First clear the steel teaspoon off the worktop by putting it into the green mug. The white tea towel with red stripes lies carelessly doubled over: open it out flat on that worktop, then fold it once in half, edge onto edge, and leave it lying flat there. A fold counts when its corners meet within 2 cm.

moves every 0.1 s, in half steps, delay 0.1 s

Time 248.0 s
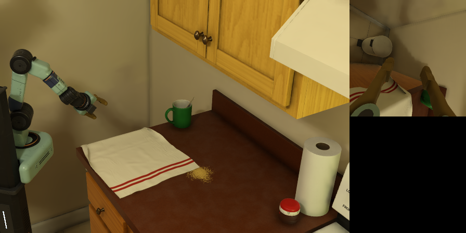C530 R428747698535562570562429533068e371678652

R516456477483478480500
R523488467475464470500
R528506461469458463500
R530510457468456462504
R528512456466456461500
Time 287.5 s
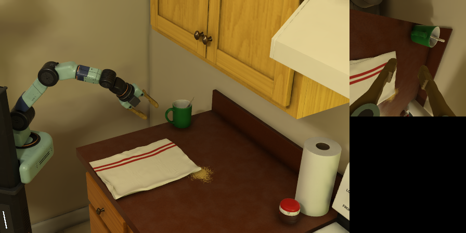C530 R482733665562571534570430517046e395688649

R511510537552540512500
R509510536551542514500
R510510534550542516500
R510510534550542516500
R510510534549542518500
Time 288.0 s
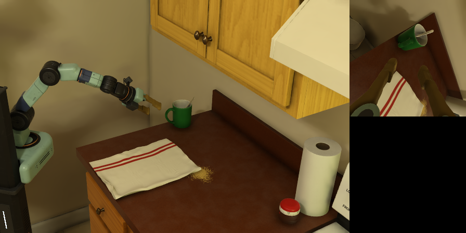C530 R485736675568562540573447457046e395688651

R510510534549542518500
R511510532547542517500
R512512530545542518500
R510516529542540519500
R507528521531528513500
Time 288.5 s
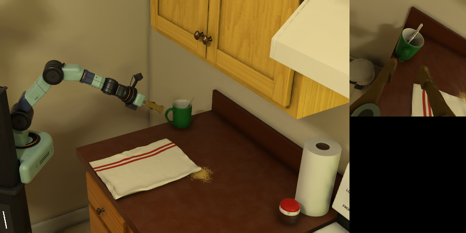C530 R488739684574557537553487416046e397690655

R503536513519516507500
R500526504
R500510500500502500500
hold
R500500500500500500500
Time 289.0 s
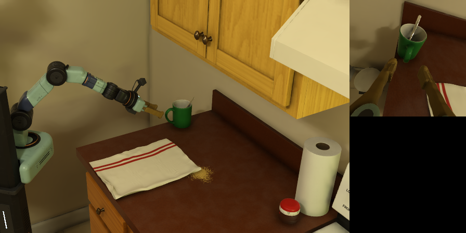C530 R489745686575556535543500410046e399691657

hold
R502500501500500500497
R513510506
R524520514500502500495
R533526519
R538526519
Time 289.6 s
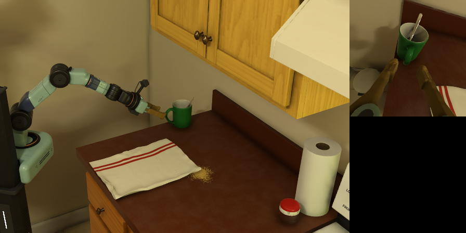C530 R492748688575556535542500409041e401694658

R534524517501502498500
R528520516
R517510511
hold
hold
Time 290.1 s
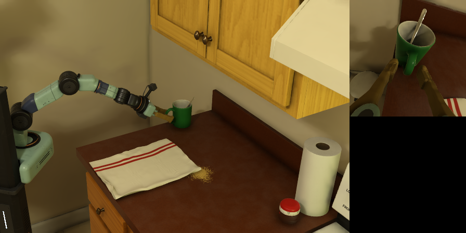C530 R499753692576556534541500409041e408703661

R500498500500500500460
R500500500
hold
hold
hold
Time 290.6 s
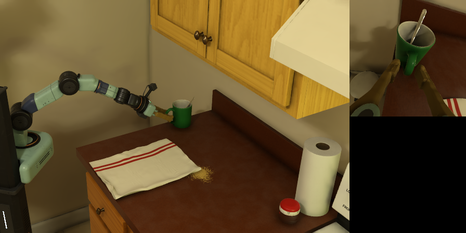C530 R499753692576556534541500409022e408703661

hold
hold
hold
R487496489
R473492478
R459492466499498502500
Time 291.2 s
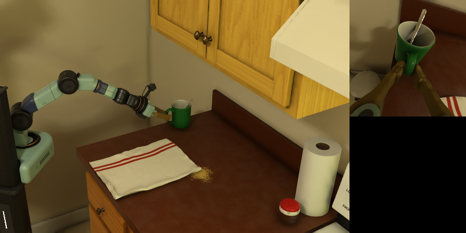C530 R498753690576556534541500409013e407702661

R449496459499496502500
R443498454500494500500
R441500453500496500500
R441500453500496500500
R440502455500496500500
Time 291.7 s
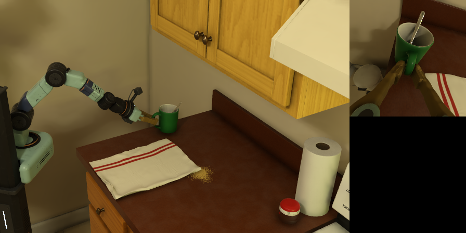C530 R484752679574556537545500411013e399691655

R440502455499494502500
R442500456499494502500
R443500454
R443500454500496500500
R445502457
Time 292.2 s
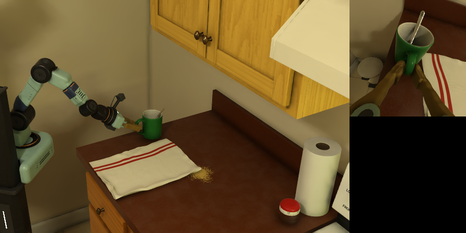C530 R468752666573556540548500412013e389685648

R452502463500496500500
R461504470
R473506478501498503531
R486504488
R493502496
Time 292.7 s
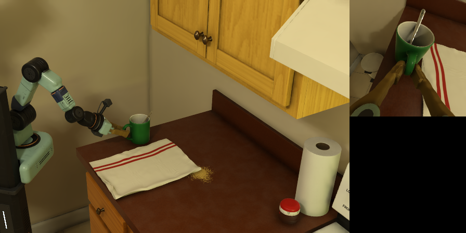C530 R458753658571556542551501414013e384682644

hold
hold
hold
hold
hold
R485484490498500499500
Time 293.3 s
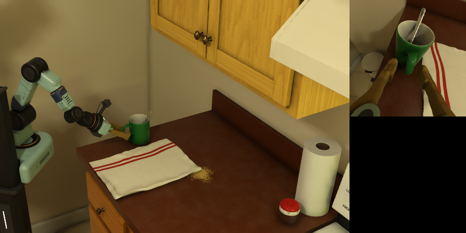C530 R458753658571556542551501414044e383682644

R468468480498500499503
R457452474
R461442472501498503525
R498432481501496512500
R540426491498496521540
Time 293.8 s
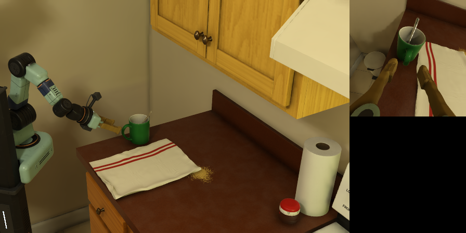C530 R450742652570557543551501414045e373679646

R562424493491506522538
R564426492487516518524
R552436494488522510500
R538452496492522503500
R521474499496514498500
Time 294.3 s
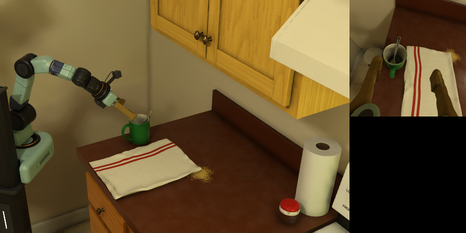C530 R464723650563571530542501409100e377680647

R509490500
hold
R500500500
hold
hold
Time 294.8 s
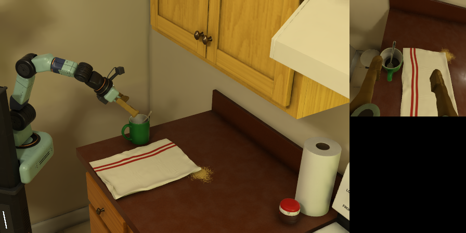C530 R465721650565571527538500408100e378680647

hold
hold
hold
hold
hold
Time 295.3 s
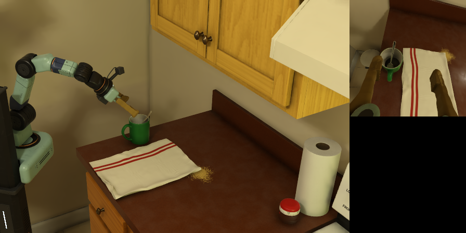C530 R465721650565571527538500408100e378680647

hold
hold
hold
hold
hold
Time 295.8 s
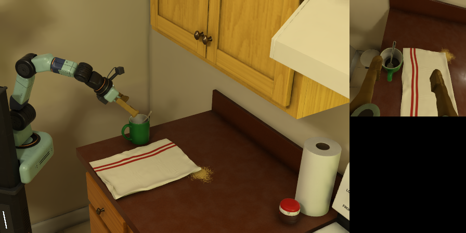C530 R465721650565571527538500408100e378680647

done
